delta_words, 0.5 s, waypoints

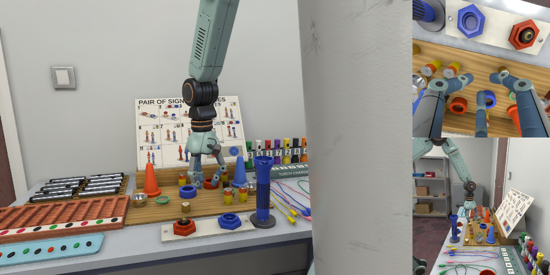R -11 258 667, 2 100 4, -99 1 13, 33, tips 0 -24 147, 22 13 147, -21 12 147. Base. Camera 351, -1 19 98, 100 3 0

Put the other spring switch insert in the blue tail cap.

R right 69 down 29 away 142 tipaway 2 ccw 2 tipright 2 open 1t500500500i500500500m500500500 B500500500
